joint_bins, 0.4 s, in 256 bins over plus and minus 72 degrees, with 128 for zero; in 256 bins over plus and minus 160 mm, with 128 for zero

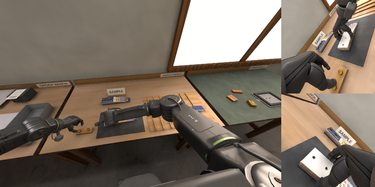R joints 68 2 -101 82 31 -71 91, 497 119 36, -1 3 -100, 99 11 -1, 52, tips 13 6 104, 18 71 105, 3 71 105, -11 70 102, -23 68 92. L joints 94 80 -122 119 63 -29 20, 442 299 95, 0 -1 -100, -86 50 0, 17, tips 13 -19 104, 13 -60 105, 5 -37 63, -8 -34 56, -18 -33 51. Torso joints 797. Base. Camera 134 -12 625, 70 -13 -71, -17 -98 0

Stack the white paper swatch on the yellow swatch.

128 128 128 127 128 129 128 118 128 126 128 128 128 128 128 128 128 128 128 128 128 128 128 128 128 128 128 128 128 128 52 128 128 128 128 128 128 128 128 128 128 128 128 128 128 128 128 128 128 128
